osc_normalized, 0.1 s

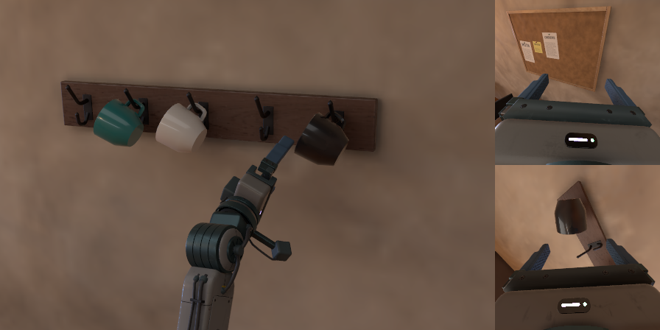R 659 -615 1604, 92 -15 36, 38 41 -83, 110. L 323 514 1612, 91 41 -7, 41 -91 -6, 110. Camera -343 -954 1917, 89 35 -28, 36 -93 -1

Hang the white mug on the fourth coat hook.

[0.008, 0.150, -0.003, -0.007, -0.009, 0.018, -1.00, 0.005, 0.003, -0.002, 0.000, 0.000, 0.000, -1.00]
